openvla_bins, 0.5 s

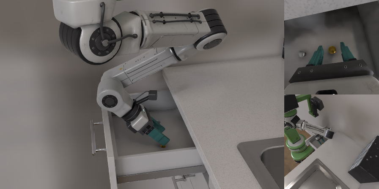R 62 129 1309, 70 58 42, 17 44 -88, 56. Camera 761, -5 -89 -46

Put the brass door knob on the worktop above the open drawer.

133 140 136 128 128 128 43
